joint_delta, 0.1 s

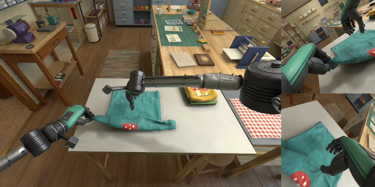R joints 79 18 -101 89 48 -63 73, 487 46 960, -10 -2 -99, 97 22 -10, 50, tips 15 14 124, 21 79 126, 4 79 126, -12 80 121, -28 82 109. L joints -26 59 -9 125 3 -20 55, 406 221 957, 39 -25 -88, -88 18 -44, 0, tips 16 -41 124, 22 -52 126, 4 -46 124, -13 -47 122, -28 -49 109. Torso joints 393. Base. Head 0 46. Camera 87 0 1452, 69 0 -73, 0 -100 0

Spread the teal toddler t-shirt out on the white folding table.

R502469512451556507431501t500500500i500500500m500500500r500499500l500500500 L499536508517536497513500t505458474i496527487m501510494r500499500l500499500 B500500500
